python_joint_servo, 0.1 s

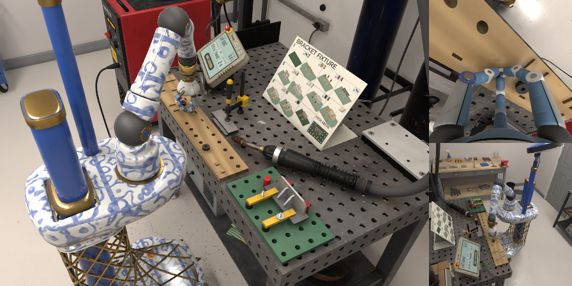R joints -27 39 20 107 -19 38 -40, 385 310 34, -2 0 -100, -15 99 0, 11, tips 0 -11 146, 13 7 146, -12 7 145. Torso joints 570. Base. Camera -161 -922 1031, 36 66 -66, 88 -47 0
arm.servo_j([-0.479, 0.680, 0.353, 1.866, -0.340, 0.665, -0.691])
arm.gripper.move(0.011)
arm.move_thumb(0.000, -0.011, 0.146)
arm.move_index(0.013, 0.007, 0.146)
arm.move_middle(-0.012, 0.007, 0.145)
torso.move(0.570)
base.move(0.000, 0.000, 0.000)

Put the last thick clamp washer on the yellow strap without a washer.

arm.servo_j([-0.478, 0.684, 0.353, 1.864, -0.340, 0.663, -0.692])
arm.gripper.move(0.000)
arm.move_thumb(0.000, -0.005, 0.143)
arm.move_index(0.005, 0.003, 0.142)
arm.move_middle(-0.005, 0.003, 0.142)
